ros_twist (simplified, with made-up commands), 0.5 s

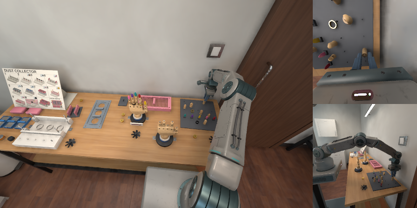R 729 -151 68, 1 0 -100, 100 0 1, 18. Base. Camera 2 158 785, 66 7 -75, 10 -99 0

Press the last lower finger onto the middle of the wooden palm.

twist: {linear: {x: 0.000, y: 0.000, z: -0.001}, angular: {x: 0.00, y: 0.00, z: 0.00}}
gripper: {position: 0.000}
cmd_vel: {linear: {x: 0.000, y: 0.000}, angular: {z: 0.000}}
